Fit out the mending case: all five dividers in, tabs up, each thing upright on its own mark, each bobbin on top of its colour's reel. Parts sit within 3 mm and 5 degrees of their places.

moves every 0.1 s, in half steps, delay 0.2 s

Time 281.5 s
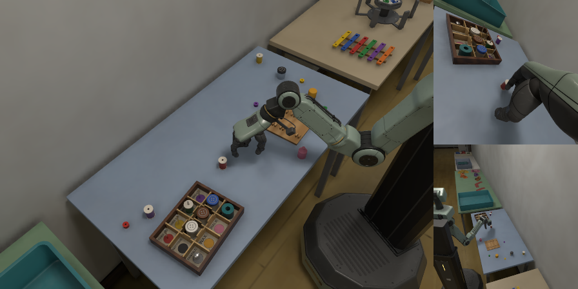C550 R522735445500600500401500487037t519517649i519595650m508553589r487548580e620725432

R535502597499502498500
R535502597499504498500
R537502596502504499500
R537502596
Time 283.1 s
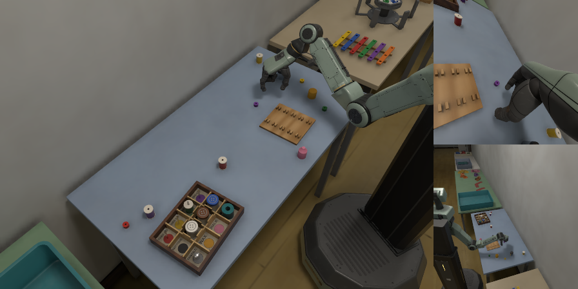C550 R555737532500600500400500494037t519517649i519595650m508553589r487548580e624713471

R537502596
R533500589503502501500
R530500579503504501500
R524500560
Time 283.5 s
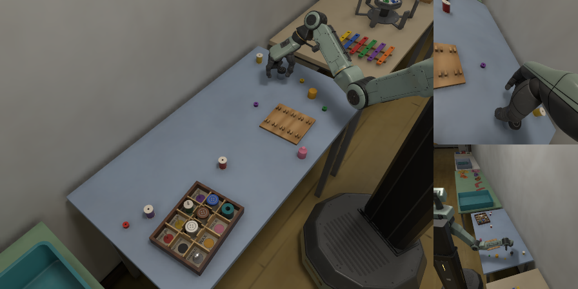C550 R563737553500600499400500497037t519517649i519595650m508553589r487548580e626704484

R516498541
R506498519
R503500505
hold
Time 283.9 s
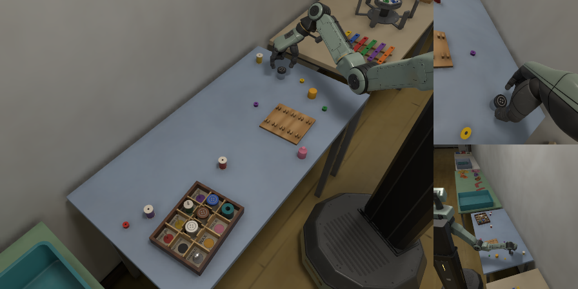C550 R566737563500600499400500498037t519517649i519595650m508553589r487548580e626698491

hold
hold
R499510498t500503500i500496500
R499520498t500505500i500494500
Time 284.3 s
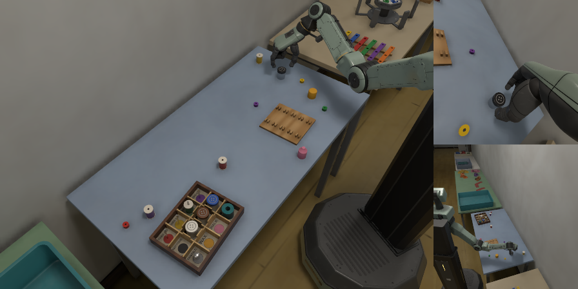C550 R567737563500600500400500498037t519517649i519595650m508553589r487548580e627699491

R499524498i500494500
R500520500t500504500i500494500
R500516500t500504500i501493500
R500510500t500504500i501493500
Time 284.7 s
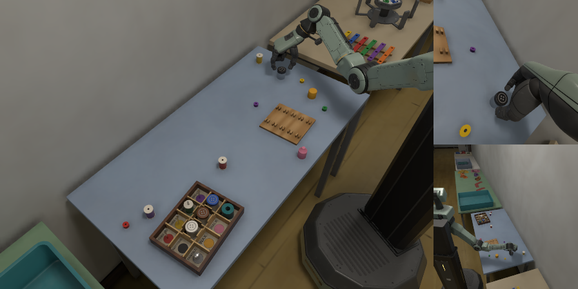C550 R566742563500600500400500498031t519522649i519590650m508553589r487548580e627700490

Rt500504500i501493500
Rt500504500i500493500
R502500499t500504500i500493500
Rt500503499i500496499
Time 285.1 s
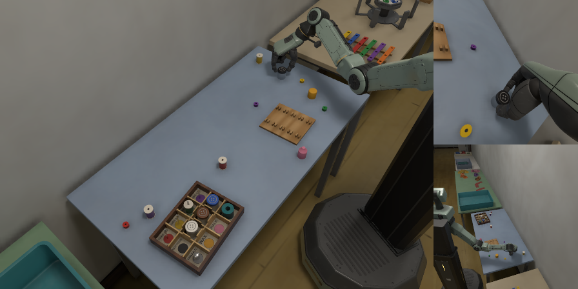C550 R566743563500600500400500498022t519526649i520581651m508553589r487548580e627700490

Rt500507499i501493498m500500498r500500497
Rt501511498i502490497m500500496r500500496
R498498497
R491490484t501513498i502489498m500500496r500500496
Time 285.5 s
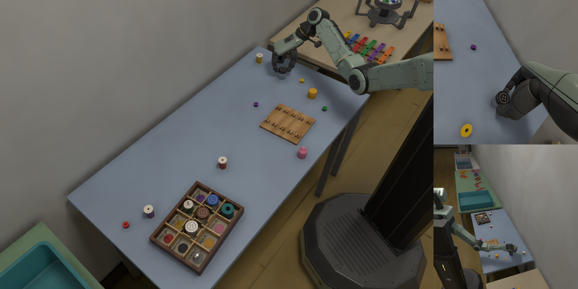C550 R567743563500600500400500498022t519526649i520580650m508553588r487548578e627700490

R482482467m500500496
R470480441t501512498i501489497m500500496r500500497
R460482419m500500496r500501497
R454488409
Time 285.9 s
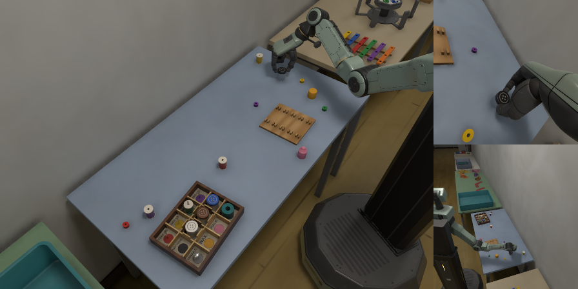C550 R564741558500600500400500498021t519527649i521580651m508553583r487548574e626704485

R452490405m500500497r500501497
R452492405m500500497r500501497
R452492405
R452492405m500501497r500501498
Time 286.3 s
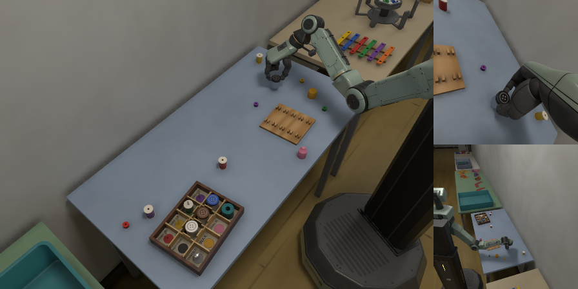C550 R554738538500600501400500498021t519527649i520580650m508553579r487550570e623712472

R451492404
R451492404
R449492405
R449490405
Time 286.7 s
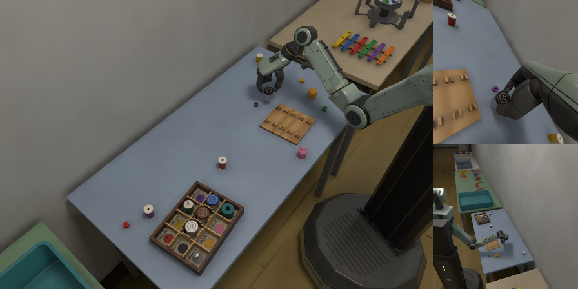C550 R543736516500600501400500498021t519527649i520580650m508554576r487551568e621717460

R452490405
R452490405
R451492404
R451492404
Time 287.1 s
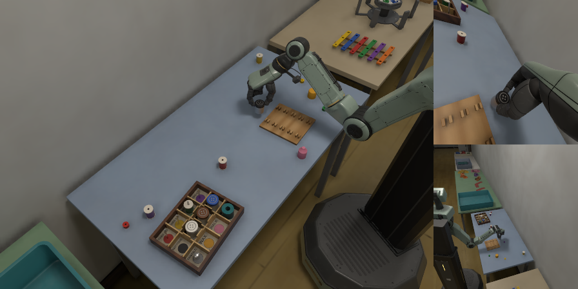C550 R532734495500600500400500498021t519527649i520580650m508554576r487551568e618720450

R452492405
R452492405
R452490405
R452490405
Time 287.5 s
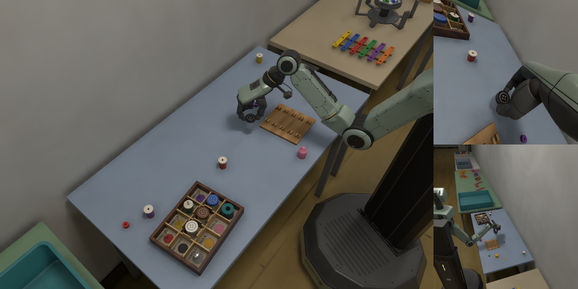C550 R522733474500600500400500498021t519527649i520580650m508554576r487551568e614721442

R451490404
R451492404
R451492404
R452490405
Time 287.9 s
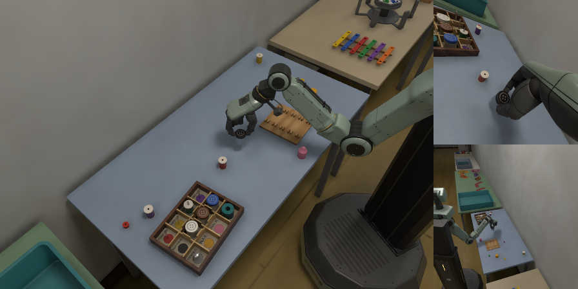C550 R510730450500600500400500498021t519527649i520580650m508554576r487551568e609720435

R452490405
R452490405
R452492405
R451490404
